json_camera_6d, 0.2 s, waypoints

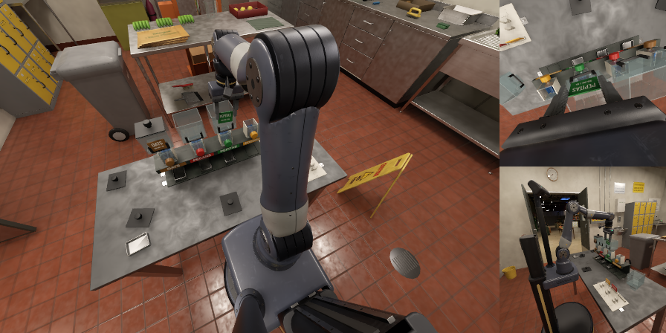R -90 -200 635, -12 57 81, -90 27 -33, 60. Base. Head -24 56. Camera 751, 0 -56 -83
{"arm": {"position": [-0.090, -0.200, 0.635], "rotation": [0.410, 0.774, -0.483, -0.904, 0.273, -0.330], "gripper": 0.060}, "base": [0.000, 0.000, 0.000], "head": [-0.411, 0.981]}

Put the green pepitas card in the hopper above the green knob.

{"arm": {"position": [-0.093, -0.199, 0.643], "rotation": [0.410, 0.778, -0.476, -0.904, 0.276, -0.327], "gripper": 0.057}, "base": [0.000, 0.000, 0.000], "head": [-0.410, 0.980]}
